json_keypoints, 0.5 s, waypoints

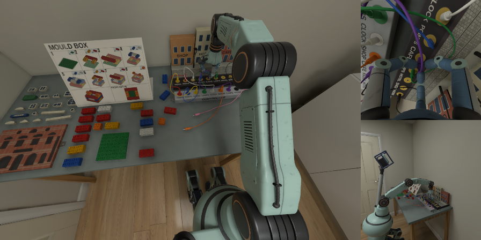R 625 -43 62, 0 0 -100, 100 -7 0, 19, tips 0 -17 132, 15 9 133, -15 9 132. Base. Camera 51 202 552, 49 -6 -87, -12 -99 0
{"arm": {"points": [625.5, -42.4, 182.4, 606.0, -41.5, 62.4, 644.6, -44.2, 62.4], "thumb": [0.0, -17.0, 132.3], "index": [15.0, 8.7, 132.5], "middle": [-15.3, 8.9, 132.4]}, "base": [0.0, 0.0, 0.000]}

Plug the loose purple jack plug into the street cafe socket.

{"arm": {"points": [625.4, -42.5, 182.3, 613.4, -42.0, 62.3, 637.0, -43.6, 62.3], "thumb": [0.0, -9.6, 132.3], "index": [8.1, 4.1, 132.6], "middle": [-8.3, 4.3, 132.6]}, "base": [0.0, 0.1, 0.000]}
